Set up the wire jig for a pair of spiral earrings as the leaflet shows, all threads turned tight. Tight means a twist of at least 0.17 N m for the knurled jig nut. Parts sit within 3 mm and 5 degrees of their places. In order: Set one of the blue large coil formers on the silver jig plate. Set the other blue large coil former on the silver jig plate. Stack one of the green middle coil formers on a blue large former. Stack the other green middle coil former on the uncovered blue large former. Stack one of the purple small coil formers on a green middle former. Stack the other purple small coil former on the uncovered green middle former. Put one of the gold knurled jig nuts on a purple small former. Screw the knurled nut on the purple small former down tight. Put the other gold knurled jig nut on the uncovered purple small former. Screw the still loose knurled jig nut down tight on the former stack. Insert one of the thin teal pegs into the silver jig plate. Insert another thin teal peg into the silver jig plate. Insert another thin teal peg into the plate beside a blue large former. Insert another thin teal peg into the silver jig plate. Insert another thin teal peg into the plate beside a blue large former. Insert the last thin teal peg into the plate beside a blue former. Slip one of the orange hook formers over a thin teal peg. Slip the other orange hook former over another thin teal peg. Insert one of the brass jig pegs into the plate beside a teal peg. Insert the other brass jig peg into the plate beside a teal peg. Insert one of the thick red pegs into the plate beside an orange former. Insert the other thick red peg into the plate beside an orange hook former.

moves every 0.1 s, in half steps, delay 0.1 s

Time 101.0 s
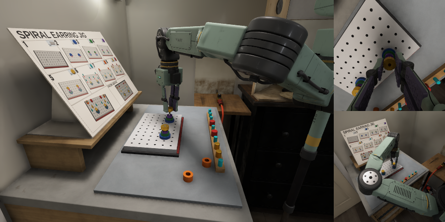C523 R503566414500600500582500557022e545510334

R500504500
hold
hold
hold
R500504500
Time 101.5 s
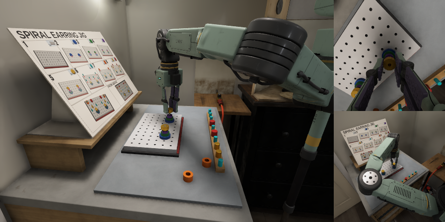C523 R503567414500600500582500557022e545510334

R500510500
R500512500
R500510500500506500500
R500504500500538500500
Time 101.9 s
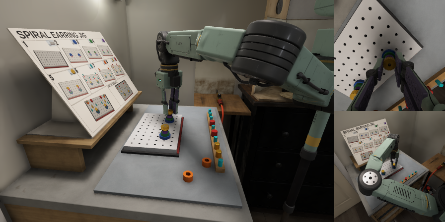C523 R503568414500600500583500556022e545511334

R500504500500574500500
R500504500500598500500
R500504500500608500500
R500504500500614500500
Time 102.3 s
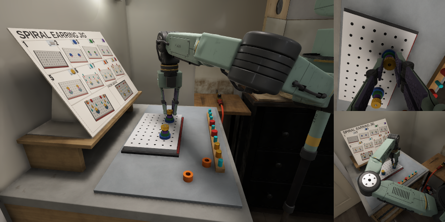C523 R503568414500600500600500494022e543516333

R500504500500616500500
R500504500500616500500
R500504500500612500500
R500504500500616500500e497512500
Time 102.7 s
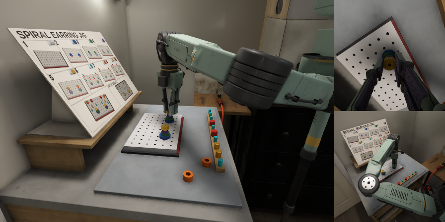C523 R503568414500600500563500422022e541522333

R500504500500616500500e502496499
R499504498500614500500
R499504498500614500500e497512500
R500504500500614500500e503496497
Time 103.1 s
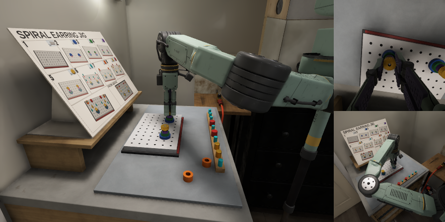C523 R503568414500600500495500400022e541523333

R500504500500612500500
R499504498500598500500
R499504498500576500511
R500504500500542500500
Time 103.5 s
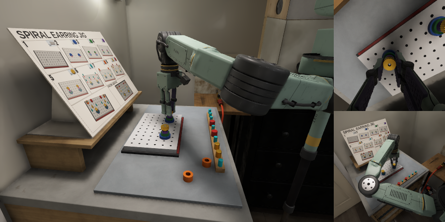C523 R503569414500600500424500435024e540525333

R500502500
hold
R500500500
R500506500
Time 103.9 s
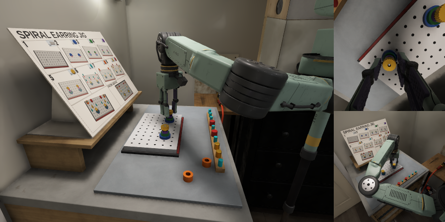C523 R503569414500600500420500440033e540525333

R500510500500494500500
R500508500500456500500
R500502500500416500500
R500500500500394500500
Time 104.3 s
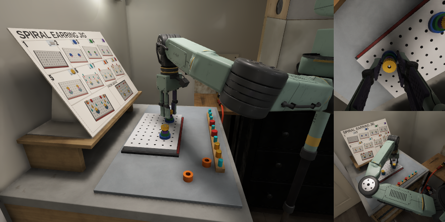C523 R503570414500600500443500418033e541524333

R500500500500390500500e510466499
R500500500500386500500
R500498500500386500500
R500500500500386500500
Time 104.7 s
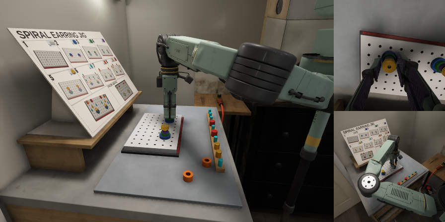C523 R503570414500600500522500402033e543517333

R500500500500388500500
R500500500500388500500
R500500500500388500500e506486500
R500500500500388500500e502498499
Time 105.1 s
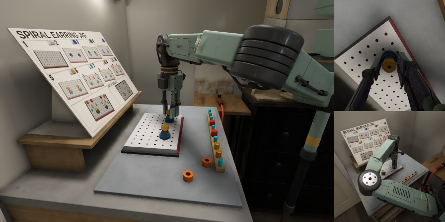C523 R503570414500600500581500442033e544512333

R500500500500388500500e502498499
R500500500501388502500e499506498
R500500500500386500500
R500500500500386500500e500500500
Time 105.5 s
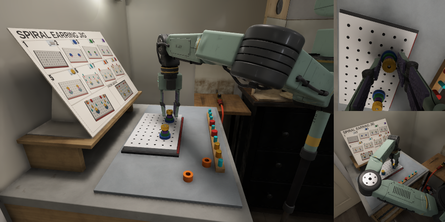C523 R503570414500600500598500521033e544512333

R500498500500388500500e499504498
R500500500500386500500e500500500
R499500498500388500500e499504498
R500500500500386500500
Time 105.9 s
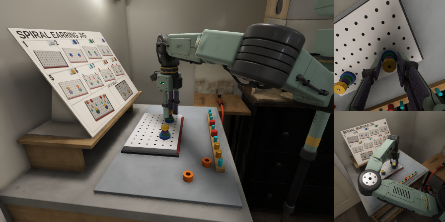C523 R503570414500600500542500591033e544512333

R500500500500386500500e500500500
R500500500500386500500e498504501
R500500500500388500500e500500500
R500500500500388500500e497506500
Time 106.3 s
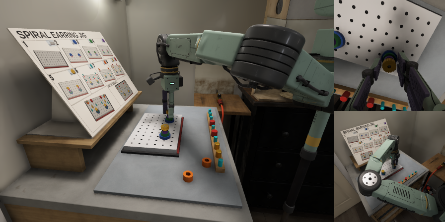C523 R503570414500600500460500591033e545512333

R500500500500388500500
R500502500500386500500e501496502
R500500500500386500500e498502501
R500500500500392500500
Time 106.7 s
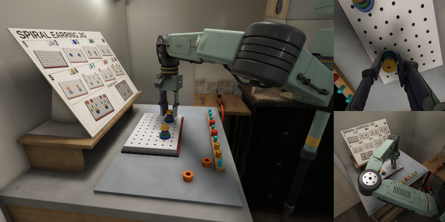C523 R503570414500600500405500532033e544512333

R500500500500404500500
R500498500500442500500
hold
R500500500
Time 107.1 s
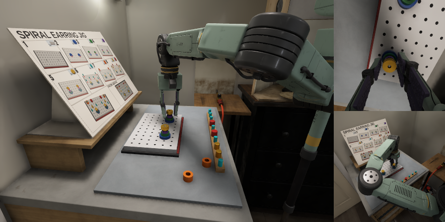C523 R503570414500600500401500486033e546508334

hold
R500500500500500500466
R500500500
hold
hold
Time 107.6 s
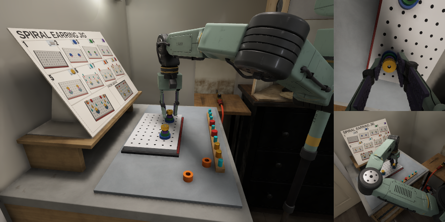C523 R503570414500600500401500486026e546508334

hold
hold
hold
hold
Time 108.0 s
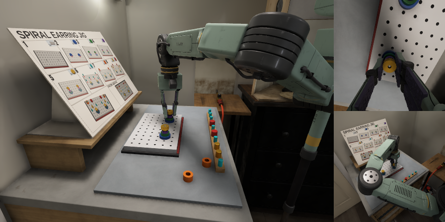C523 R503570414500600500401500486022e546508334

R500500500500508500500
R500500500500544500500e492522496
R500500500500584500500
R500500500500606500500
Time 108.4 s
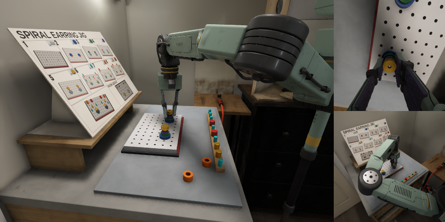C523 R503570414500600500400500508022e544512333

R500500500500612500500
R500500500500612500500
R500500500500614500500
R500500500500612500500
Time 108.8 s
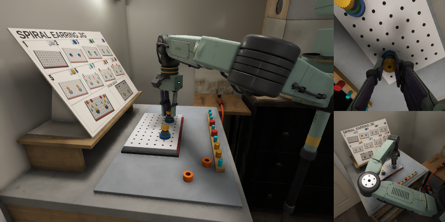C523 R503570414500600500430500572022e543516333

R500500500500612500500e490534501
R500500500500612500500
R500500500500612500500
R500500500500612500500e498504501
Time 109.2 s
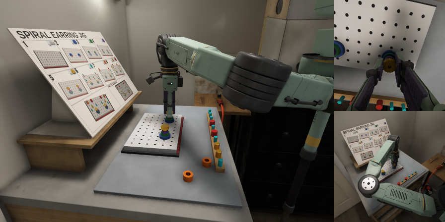C523 R503570414500600500507500600022e541523333

R500500500500614500500e501492502
R500500500500614500500
R500500500500612500500e495508504
R500500500500614500500e501492502
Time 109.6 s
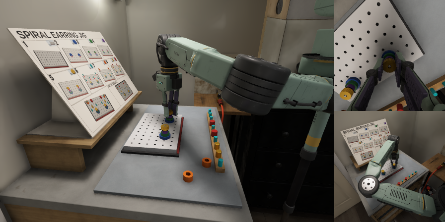C523 R503570414500600500585500553022e541525333

R500498500500612500500
R500498500500612500500
R500498500500612500500e503492497
R500498500500612500500
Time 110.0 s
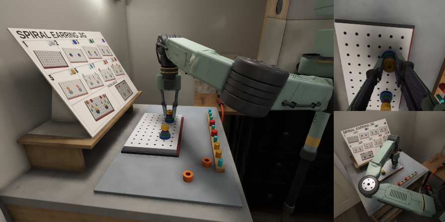C523 R503571414500600500596500473022e541524333

R500498500500612500500
R500498500500612500500e497506503
R500498500500612500500e504484499
R500498500500610500500
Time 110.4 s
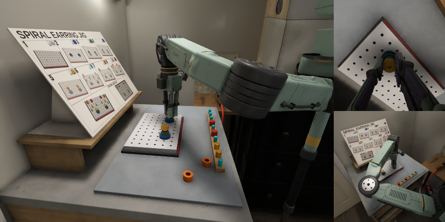C523 R503571414500600500545500411022e541524333

R500498500500614500500
R500498500500614500500e503494497
R500498500500612500500e504486499
R500498500500608500500
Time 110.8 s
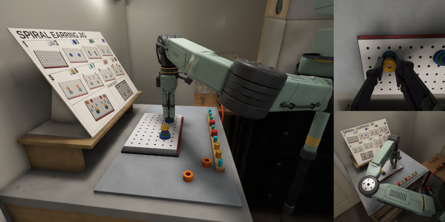C523 R503571414500600500464500407022e541524333

R500498500500596500512
R500498500500558500500
R500498500500522500500
hold
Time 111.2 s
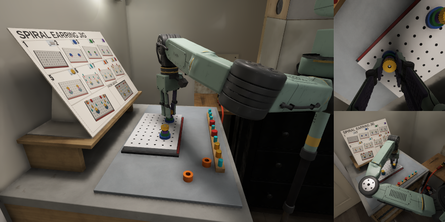C523 R503570414500600500420500440029e540526333

R500502500500492500500
R500500500500454500500
R500500500500416500500
R500500500500394500500
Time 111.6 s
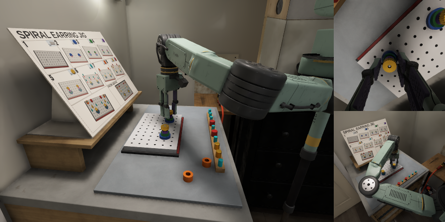C523 R503570414500600500434500424034e540524333

R500500500500388500500
R500500500500388500500
R500500500500388500500
R500500500500388500500
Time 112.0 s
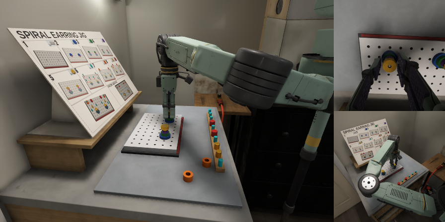C523 R503570414500600500512500401034e542519333

R500498500500388500500
R500500500500388500500e514460501
R500500500501388502500e511470501
R502500499500388500500e503496497
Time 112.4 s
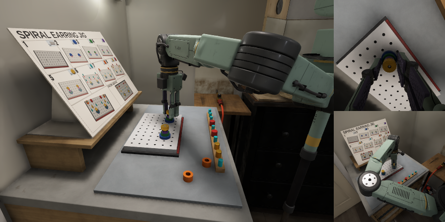C523 R503570414500600500575500434034e544513333

R499500498500388500500
R499500498500386500500e500500500
R500498500500386500500e499506498
R500500500500388500500e500500500
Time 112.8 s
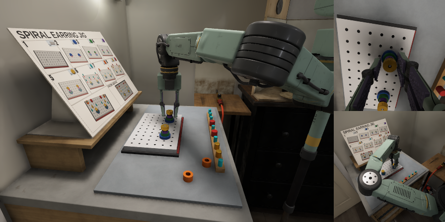C523 R503570414500600500598500521034e544512333

R500500500500386500500e499504498
R501500502500388500500
R500500500500388500500e500500500
R500500500500386500500e499504498
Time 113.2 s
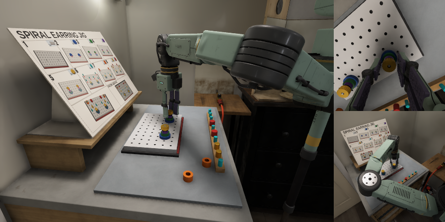C523 R503570414500600500550500587034e545511333

R500500500500386500500e500502500
R500500500500388500500e498504501
R500500500500388500500
R500500500500390500500e500498500
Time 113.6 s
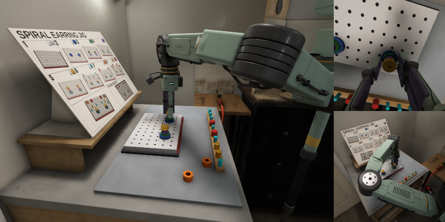C523 R503570414500600500469500595034e545511333

R500500500500388500500e497506500
R500500500500386500500
R499500498500388500500e498502501
R500498500500394500500
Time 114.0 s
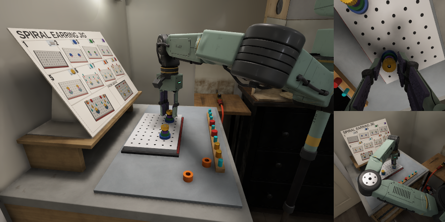C523 R503571414500600500413500550034e545511333

R500502500500406500500e503490503
R500500500500440500500
hold
hold
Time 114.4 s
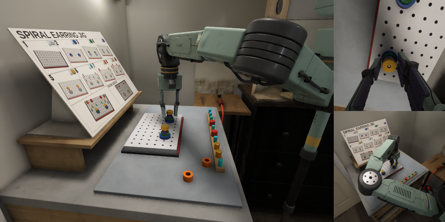C523 R503570414500600500401500486034e545510334

hold
R500500500500500500466
hold
hold
hold
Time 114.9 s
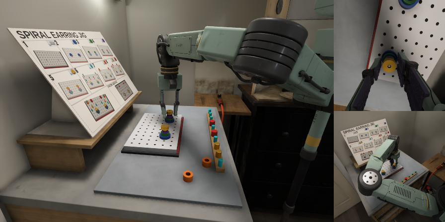C523 R503570414500600500401500486028e545510334

hold
hold
hold
hold
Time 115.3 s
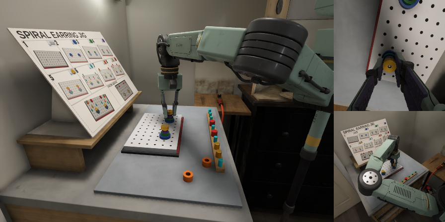C523 R503570414500600500401500486022e545510334

R500500500500524500500
R500500500500566500500
R500500500500596500500
R500500500500610500500
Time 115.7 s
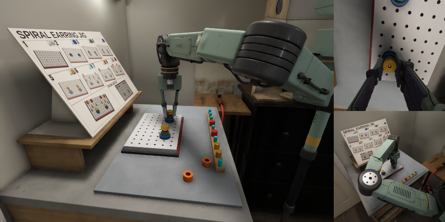C523 R503570414500600500402500518022e544513333

R500500500500612500500
R500500500500612500500e489536499
R500500500500612500500
R500500500500616500500
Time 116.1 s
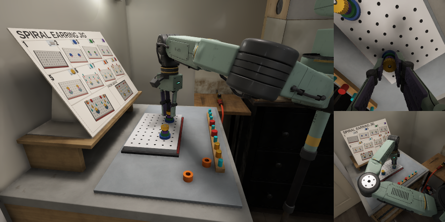C523 R503570414500600500446500584022e542520333

R500498500500614500500
R500498500500610500500
R500498500500614500500e498502501
R500498500500614500500e502494499
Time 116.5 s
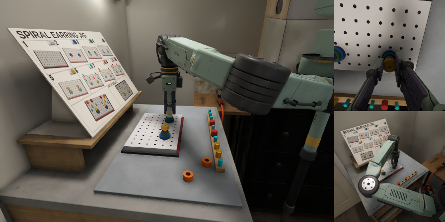C523 R503571413500600500527500596022e541524333

R500498500500612500500
R500498500500612500500e498504501
R501498502500614500500e503490500
R501498502500612500500
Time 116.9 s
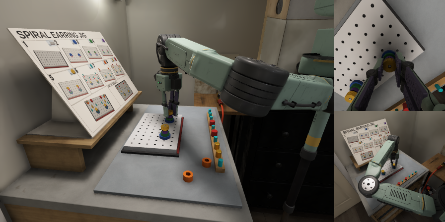C523 R503571414500600500585500553022e541524333

R500498500500612500500
R500498500500612500500e500498500
R500498500500614500500e503488500
R500498500500614500500
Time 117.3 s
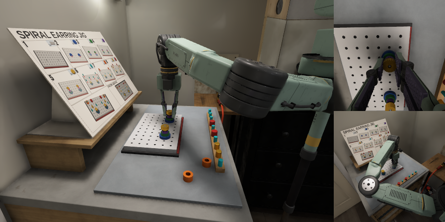C523 R503571414500600500597500474022e541524333

R500498500500612500500e498504501
R502498499500614500500e503488500
R502498499500612500500
R502498499500614500500
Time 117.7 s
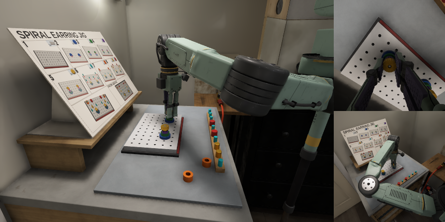C523 R503571414500600500545500411022e541524333

R500498500500612500500e501492502
R500498500500614500500
R500498500500610500500
R500498500500604500500
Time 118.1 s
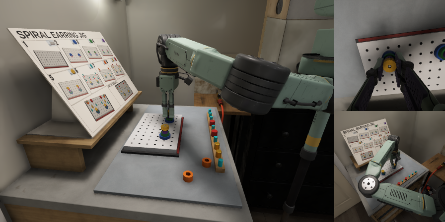C523 R503571414500600500463500407022e541524333

R500498500500582500512
R499498498500540500500
hold
hold
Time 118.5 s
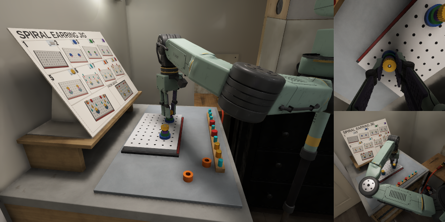C523 R503570414500600500419500441030e540527333

hold
hold
R501500502500476500500
R501500502500434500500
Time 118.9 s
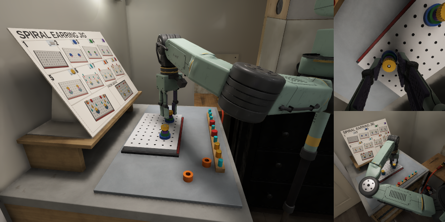C523 R503570414500600500423500436034e540527333

R500500500500402500500
R500500500500392500500
R500500500500388500500e510468497
R500500500500388500500
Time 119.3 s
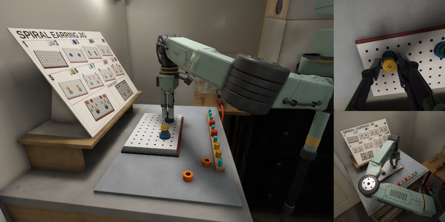C523 R503571414500600500490500401034e541522333

R499498498500388500500
R500500500500386500500
R500500500500386500500
R500500500500388500500
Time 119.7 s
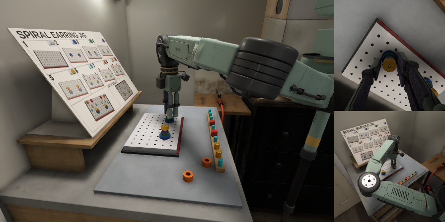C523 R503570414500600500559500419034e543517333

R500498500501388502500
R502500499501388502500e504492499
R500500500500388500500
R500500500500388500500e500498500
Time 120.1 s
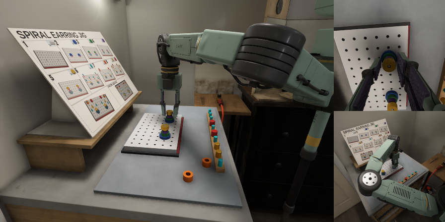C523 R503571414500600500600500499034e545512333

R500498500500386500500e499506498
R500500500500386500500
R499500498500386500500e499506498
R500498500500388500500
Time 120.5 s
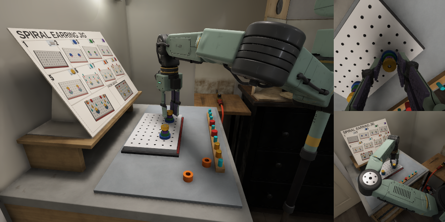C523 R503570414500600500567500574034e544512333

R500502500500388500500e500500500
R500500500500386500500e499504498
R501500502500386500500e500500500
R500500500500388500500e499506498
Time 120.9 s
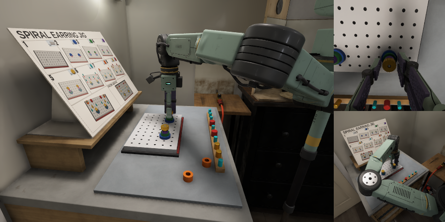C523 R503570414500600500501500600034e544512333

R500500500500388500500
R500500500500388500500e499506498
R500498500500386500500e497506500
R500500500500388500500
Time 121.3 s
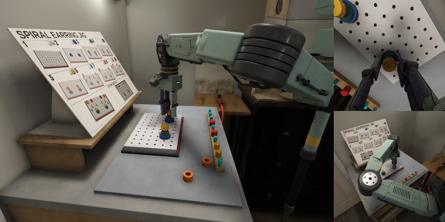C523 R503570414500600500426500567034e544512333

R500500500500390500500
R500500500500396500500
R499500498500422500500e506478508
R500500500500462500500
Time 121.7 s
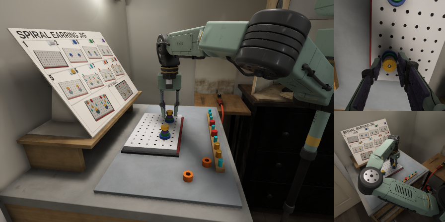C523 R503570414500600500400500491034e546506334

R500500500500490500500
R500500500
hold
R500500500500500500466
hold
